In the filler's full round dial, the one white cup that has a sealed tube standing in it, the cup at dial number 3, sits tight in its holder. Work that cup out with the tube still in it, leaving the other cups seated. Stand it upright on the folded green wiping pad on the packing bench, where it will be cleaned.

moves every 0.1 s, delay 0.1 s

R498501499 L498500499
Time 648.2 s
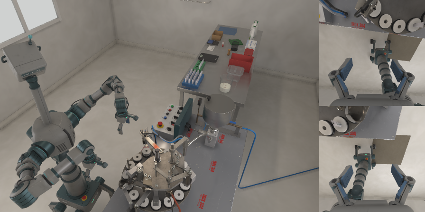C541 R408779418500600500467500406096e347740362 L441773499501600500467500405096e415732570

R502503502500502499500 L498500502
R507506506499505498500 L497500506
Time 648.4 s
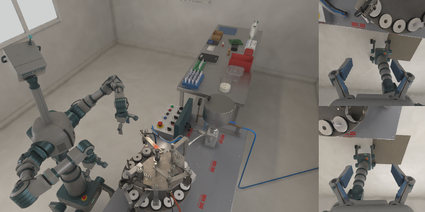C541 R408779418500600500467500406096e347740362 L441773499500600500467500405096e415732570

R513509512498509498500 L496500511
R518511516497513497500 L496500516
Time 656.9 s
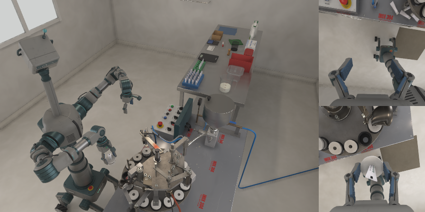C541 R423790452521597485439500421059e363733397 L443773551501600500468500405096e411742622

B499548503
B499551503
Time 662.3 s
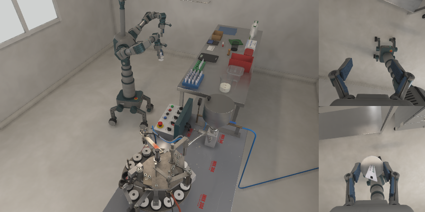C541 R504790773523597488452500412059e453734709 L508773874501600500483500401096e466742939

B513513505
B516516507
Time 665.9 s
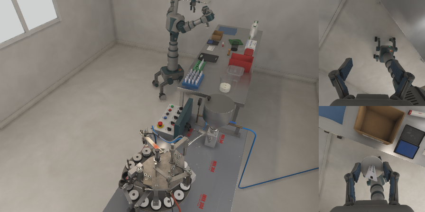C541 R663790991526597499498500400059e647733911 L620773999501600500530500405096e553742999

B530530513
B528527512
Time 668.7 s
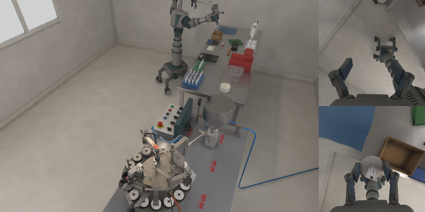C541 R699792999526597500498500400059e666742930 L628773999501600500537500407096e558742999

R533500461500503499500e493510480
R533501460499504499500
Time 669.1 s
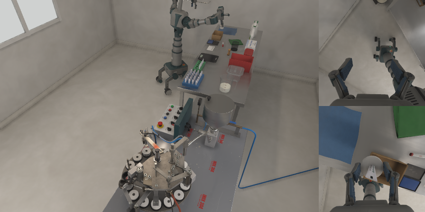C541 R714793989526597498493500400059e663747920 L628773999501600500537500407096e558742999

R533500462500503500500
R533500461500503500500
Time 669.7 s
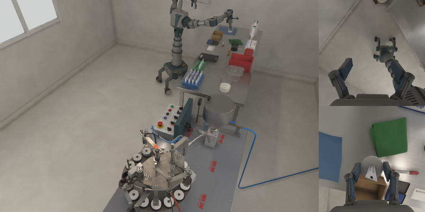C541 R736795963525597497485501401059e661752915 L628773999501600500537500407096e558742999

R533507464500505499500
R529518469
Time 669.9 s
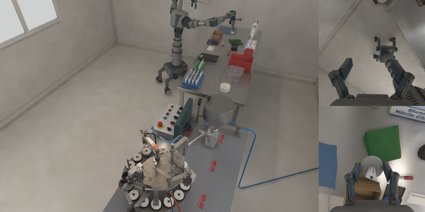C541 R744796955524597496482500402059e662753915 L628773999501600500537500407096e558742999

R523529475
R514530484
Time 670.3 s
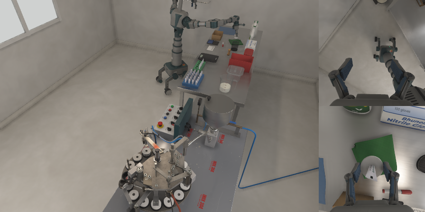C541 R752809944525597495481500402059e664759917 L628773999501600500537500407096e558742999

R500511500
R499505501
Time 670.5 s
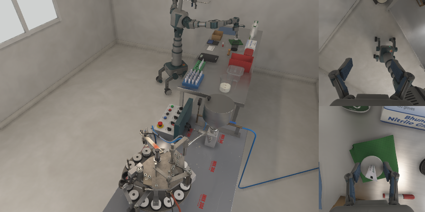C541 R753813944525597495481500402059e664760917 L628773999501600500537500407096e558742999

R499502501
hold
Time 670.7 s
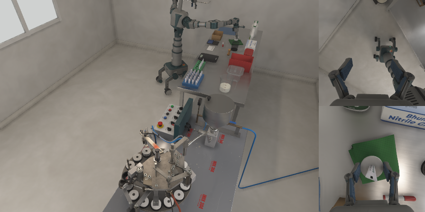C541 R753814944525597495481500402059e664761917 L628773999501600500537500407096e558742999

hold
R498497501
hold
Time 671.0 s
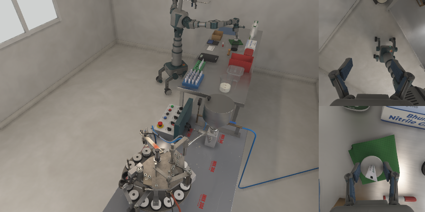C541 R753814944525597495481500402059e665761917 L628773999501600500537500407096e558742999

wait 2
R498497501
R497495503
hold
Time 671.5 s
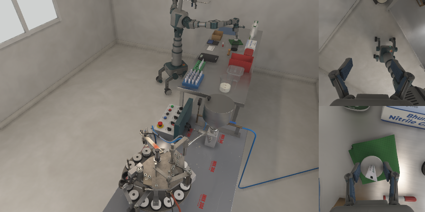C541 R753814944525597495481500402059e665761917 L628773999501600500537500407096e558742999

R498496502
hold
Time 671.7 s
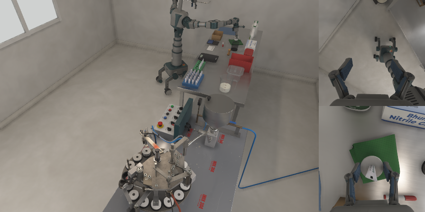C541 R753814945525597495481500402059e664761917 L628773999501600500537500407096e558742999

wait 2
R498499500
R498501500
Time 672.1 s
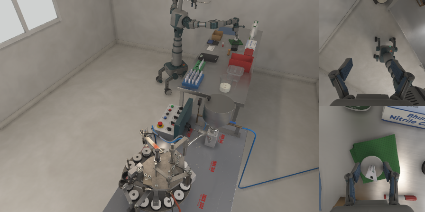C541 R753813945525597495481500402059e665761917 L628773999501600500537500407096e558742999

R498502500
R499503500
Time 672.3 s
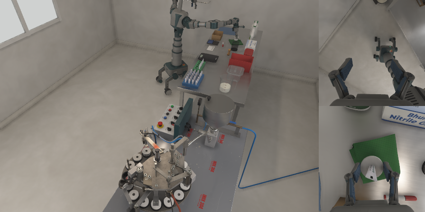C541 R753814945525597495481500402059e665761917 L628773999501600500537500407096e558742999

R499503501
R498503501
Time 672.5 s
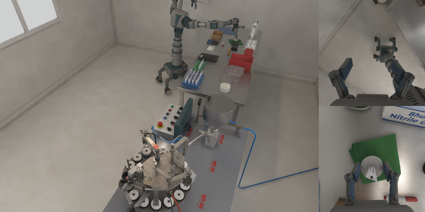C541 R753815945525597495481500402059e665762917 L628773999501600500537500407096e558742999

R498503501
R498503500
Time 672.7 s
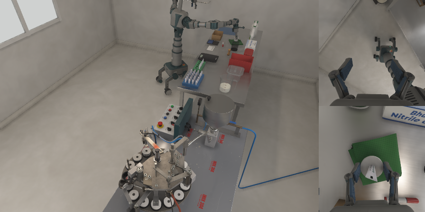C541 R753816945525597495481500402059e665762917 L628773999501600500537500407096e558742999

R498498500
hold
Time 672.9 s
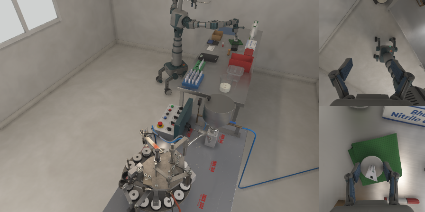C541 R753817945525597495481500402059e665762917 L628773999501600500537500407096e558742999

R499497500
hold
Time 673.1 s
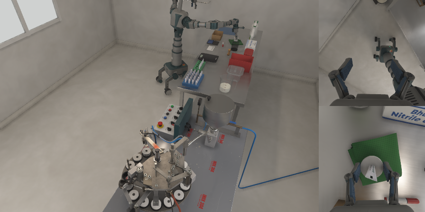C541 R753817945525597495481500402059e665762917 L628773999501600500537500407096e558742999

hold
hold
R498498501500500500521
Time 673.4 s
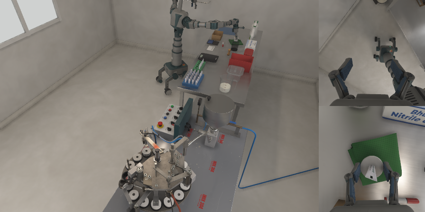C541 R753817945525597495481500402059e665762917 L628773999501600500537500407096e558742999

hold
R499498500
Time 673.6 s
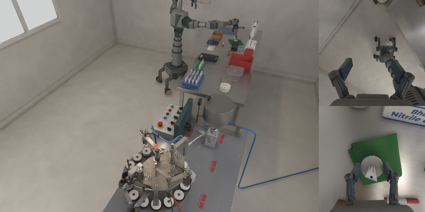C541 R753817945525597495481500402062e665762917 L628773999501600500537500407096e558742999

hold
R498497500500500499516
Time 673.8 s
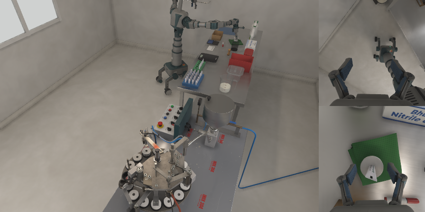C541 R753817945525597495481500402080e665762917 L628773999501600500537500407096e558742999

R496491501
R494484501
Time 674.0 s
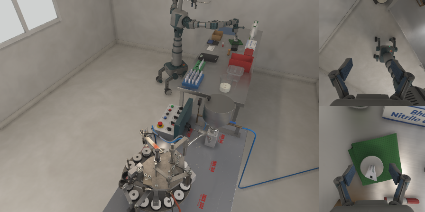C541 R753816945526597495481500402094e664762916 L628773999501600500537500407096e558742999

R490473502
R485465503
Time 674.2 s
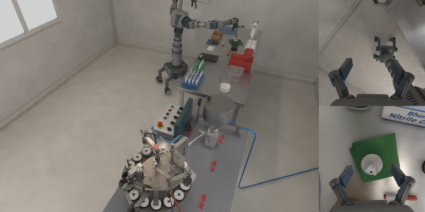C541 R752812945526597495481501402096e664761916 L628773999501600500537500407096e558742999

R476464504
R468467505
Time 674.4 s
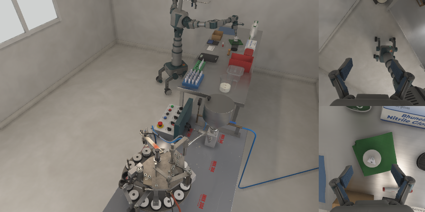C541 R748805946526596495481501402096e662759914 L628773999501600500537500407096e558742999

R464474506
R464481506499500501500
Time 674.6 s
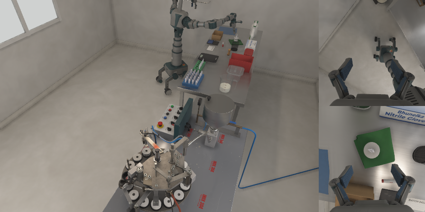C541 R741798947526596496481501402096e659758910 L628773999501600500537500407096e558742999

R472488505
R482493503
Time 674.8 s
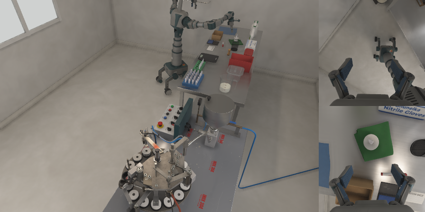C541 R734795948526596495481500402096e655758907 L628773999501600500537500407096e558742999

R491497502
hold
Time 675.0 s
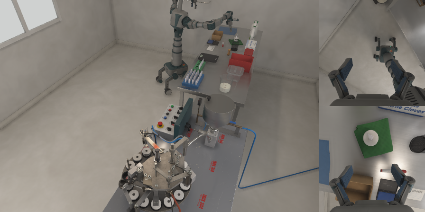C541 R731794949526596495481500402096e654758905 L628773999501600500537500407096e558742999

hold
hold
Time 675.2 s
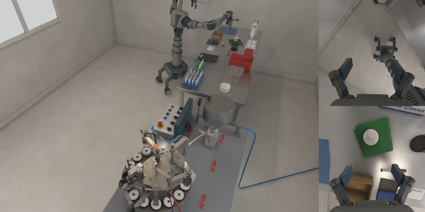C541 R731794949526597495481500402096e654758905 L628773999501600500537500407096e558742999

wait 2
R499499500
hold
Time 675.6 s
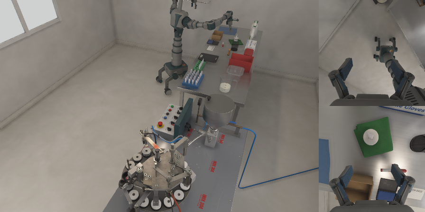C541 R731794949525597495481500402096e654758905 L628773999501600500537500407096e558742999

hold
hold
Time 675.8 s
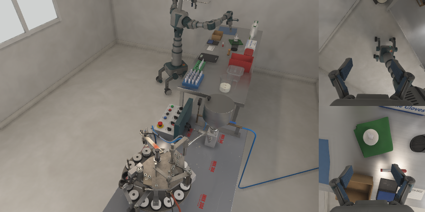C541 R731794949525597495481500402096e654758905 L628773999501600500537500407096e558742999

hold
hold
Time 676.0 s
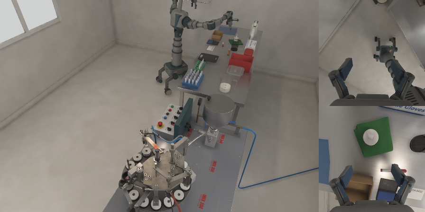C541 R731794949525597495481500402096e654758905 L628773999501600500537500407096e558742999

hold
hold
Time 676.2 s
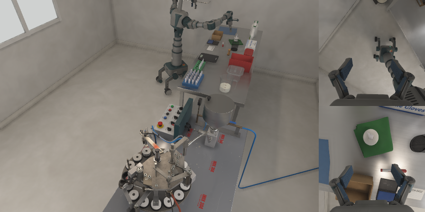C541 R731794949525597495481500402096e654758905 L628773999501600500537500407096e558742999

hold
hold
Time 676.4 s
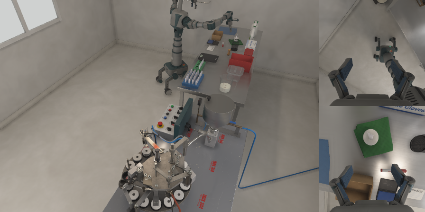C541 R731794949525597495481500402096e654758905 L628773999501600500537500407096e558742999

done
